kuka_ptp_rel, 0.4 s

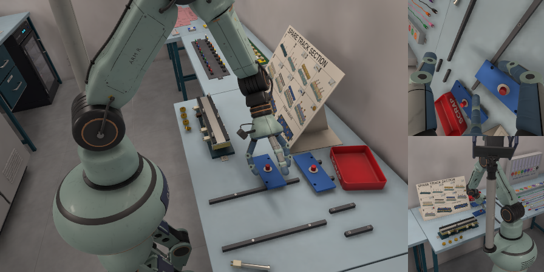R joints -10 33 119 -59 48 -30, 413 -87 71, 1 -63 -77, 0 77 -63, 113, tips 0 -85 146, 47 27 147, -47 27 147. Torso joints 308. Base. Camera 179 -620 677, 7 77 -63, 97 -20 -13

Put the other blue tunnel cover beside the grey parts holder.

PTP_REL {A1 0.89, A2 -2.81, A3 1.39, A4 3.87, A5 -3.27, A6 -0.32}
GRIP(113.1)
